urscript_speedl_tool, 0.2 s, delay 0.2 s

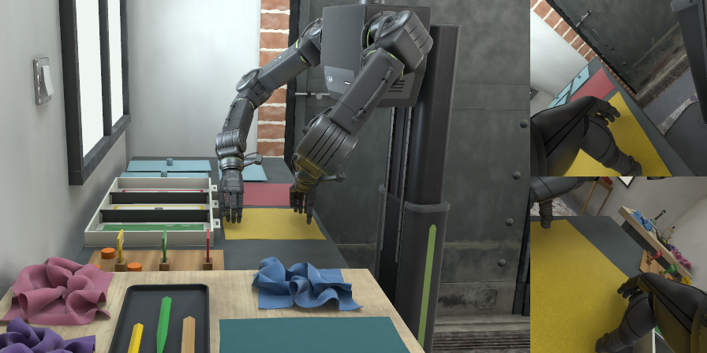R -61 476 1449, 0 100 -2, 9 -2 -100, 73, tips 12 -3 104, 17 82 105, 4 82 105, -10 82 102, -23 81 89. L 126 477 1466, 0 100 1, 9 1 -100, 72, tips 12 3 105, 18 -81 105, 3 -82 105, -10 -82 102, -23 -81 89. Base. Camera 501, 1 25 97, 100 -3 0

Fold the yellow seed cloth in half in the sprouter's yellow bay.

speedl(in_tool([-0.002, 0.003, -0.001, 0.00, 0.00, 0.00]), a=5) # right
rq_move(27) # right
set_thumb([0.000, 0.000, 0.000]) # right
set_index([0.000, 0.000, 0.000]) # right
set_middle([0.000, 0.000, 0.000]) # right
set_ring([0.000, 0.000, 0.000]) # right
set_little([0.000, 0.000, 0.000]) # right
speedl(in_tool([0.000, 0.000, 0.000, 0.00, 0.00, 0.00]), a=5) # left
rq_move(26) # left
set_thumb([0.000, 0.000, 0.000]) # left
set_index([0.000, 0.000, 0.000]) # left
set_middle([0.000, 0.000, 0.000]) # left
set_ring([0.000, 0.000, 0.000]) # left
set_little([0.000, 0.000, 0.000]) # left
set_base([0.000, 0.000, 0.00])
